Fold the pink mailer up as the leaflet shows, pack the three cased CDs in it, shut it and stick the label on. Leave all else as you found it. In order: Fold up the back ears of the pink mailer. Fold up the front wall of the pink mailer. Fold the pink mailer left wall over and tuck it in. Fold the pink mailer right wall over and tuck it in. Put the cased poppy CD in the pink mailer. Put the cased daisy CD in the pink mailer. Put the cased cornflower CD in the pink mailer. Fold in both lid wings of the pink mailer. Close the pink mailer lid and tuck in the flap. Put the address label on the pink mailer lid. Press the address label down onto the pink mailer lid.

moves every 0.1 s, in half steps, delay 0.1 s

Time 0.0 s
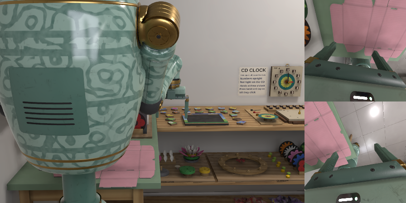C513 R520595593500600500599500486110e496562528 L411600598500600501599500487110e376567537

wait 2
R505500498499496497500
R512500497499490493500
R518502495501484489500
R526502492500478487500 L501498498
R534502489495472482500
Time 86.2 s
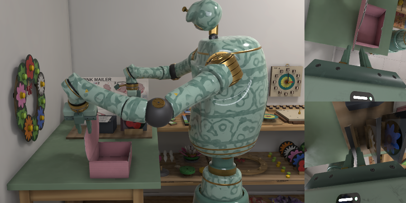C513 R473616692501600499501501600010e532565733 L436595550500587550600501498026e503565502

R472440426509470509497
R465460405511462509500e418508445
R462472390510454511500
R469482385510452511500
R476488384511450514497
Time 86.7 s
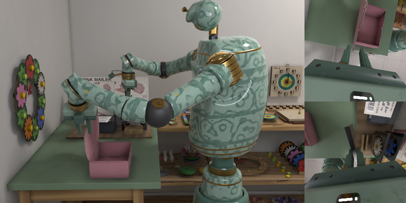C513 R466598672492600506472492596010e514563722 L436595550500587550600501498026e503565502

R482496382511448514497
R486502381511448514497
R487504380513448515497
R489506376513446515497e457506407
R490506379511446514497
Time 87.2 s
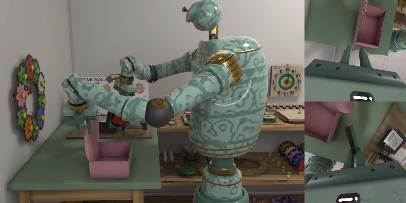C513 R460597640476597511434476571010e497565699 L436595550500587550600501498026e503565502

R490504379511446514497
R491506377511446514497
R489506376511446514497e499540392
R489506376511446514497e510540392
R492520393511454518497
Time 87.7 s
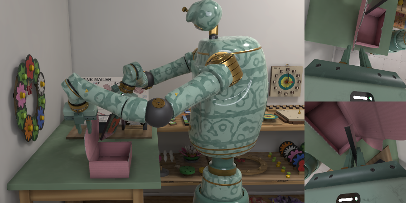C513 R457599611462592507414462533010e492570671 L436595550500587550600501498026e503565502

R497546424508468526497
R502576457503482532497e536562484
R506598483499492535500
R508598497498498532500
R508580502499500526497
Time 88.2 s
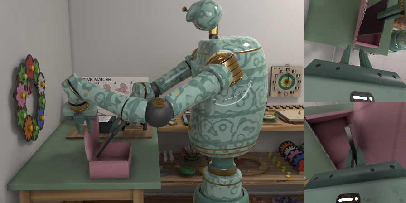C513 R455614590439579501421439502010e499582659 L436595550500587550600501498026e503565502

R507556503500500520497
R507540503499500517497
R509530504499500522497
R514526502501500527497
R513516501500500515512
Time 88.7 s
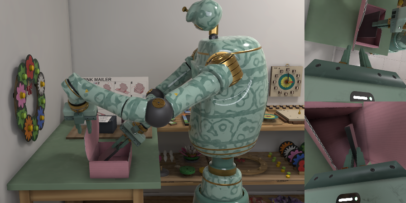C513 R457628590424565501435424502010e503589661 L436595550500586550600501498026e503565502

R506508501501500489500
R499502502499500469523
R498502499499500460500e482482501
R496504498500498458516
R496506500500498456500
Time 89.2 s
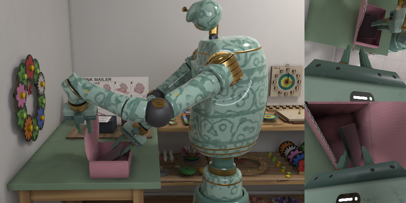C513 R458631590431573501427431502038e503589661 L436595550500586550600501498026e503565502

R493510501500500458516
R493514501500500458500
R491518500500500458514
R489520499500500458500
R493524501501500459506
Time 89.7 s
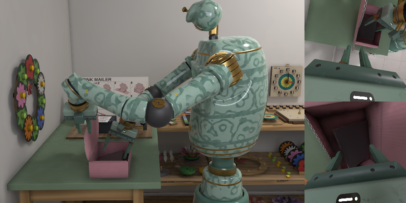C513 R456634590465594500406465502084e500584658 L436595550500587550600501498026e503565502

R499518502500500462500
R504512502500500471500
R502506501500500487500
hold
hold
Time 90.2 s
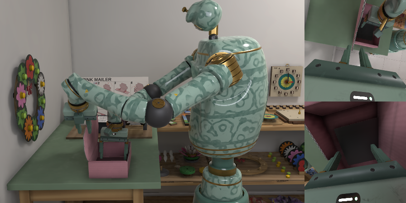C513 R456639590493600500400493502090e499581650 L436595550500587550600501498026e503565502

R502498501
hold
hold
hold
R500450500
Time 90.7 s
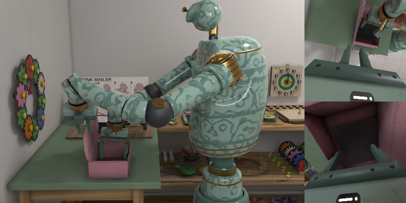C513 R456639590493600500400493502090e499581651 L436595550500586550600501498026e503565502

R502404505500502500460
R507398528500510500460
R513420554501522498461
R519444583499534497500
R524462606499542497500
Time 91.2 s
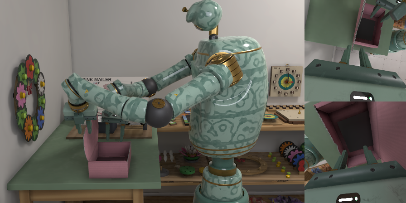C513 R458619597493600500401493513039e494575659 L436595550500586550600501498026e503565502

R530470617499546497500
R530470617500548496500
R530472617500548496500
R527472618500548496500
R530472617500548496500
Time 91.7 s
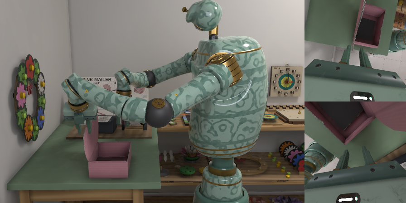C513 R465611627494600501415495552040e495569689 L436595550500586550600501498026e503565502

R530470617500548496500e545466602
R527474618500548496500
R523480618500548496500
R516488619499546497500
R508492621499542497500
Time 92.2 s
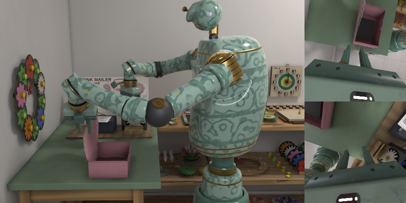C513 R471605655497600501441497581040e508561716 L436595550500586550600501498026e503565502

R504496621499540497500
R504500621499540497500
R502500620499540497500
R502500620501542498500
R502500620501542498500
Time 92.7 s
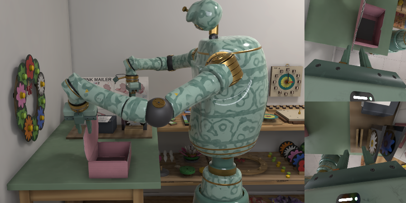C513 R473604690499600500479500598040e528554734 L436595550500586550600501498026e503565502

R504500612499538497500
R503500570500522500500
R502498525502508501500
hold
hold
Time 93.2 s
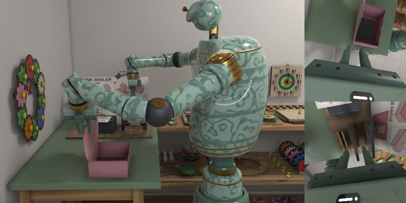C513 R473604709500600500501500600040e539549739 L436595550500586550600501498026e503565502

R501534498500500500500
R501566498
R501570498
R501552498
R502528501
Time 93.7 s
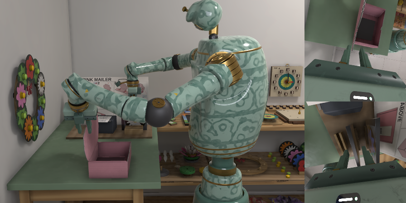C513 R473616709500600500501500600040e538553738 L436595550500587550600501498026e503565502

R502508501
hold
R500498500500500500467
R500498500
hold
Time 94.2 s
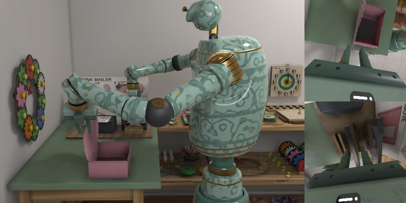C513 R473618709500600500501500600016e538554738 L436595550500586550600501498026e503565502

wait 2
R501498498500500500497
R500498500500500500497
R502498501500500500497
R502498501500500500497
R501498498500500500497
R500498500500500500497
R500498500500500500497
R502498501500500500497
R502498501500500500497
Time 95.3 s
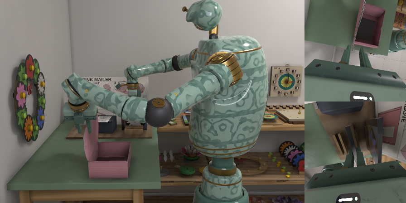C513 R473618709500600500501500600010e538554738 L436595550500586550600501498026e503565502

R504498502500500500497
R502498501500500500497
R502498501500500500497
R502498501500500500497
R502498501500500500497
R500472500500500500497
R498426499502502501497
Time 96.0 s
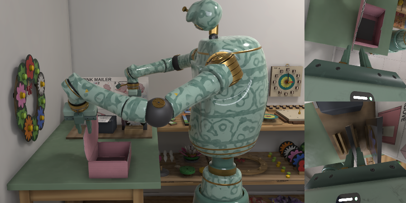C513 R473617709500600499501501600010e538554738 L436595550500586550600501498026e503565502

R492406479503494503497
R480422447506478505500
R468448417509464509500
R461464398510458511500
R464474391510456511500
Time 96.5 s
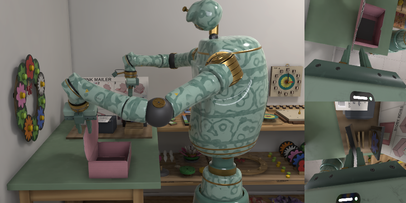C513 R468599696495600504484495599010e532551736 L436595550500587550600501498026e503565502

R470482387510454511500e421522446
R476490384510456511500e425524439
R483498380510456511500
R488502382510456511500
R492504379510456511500
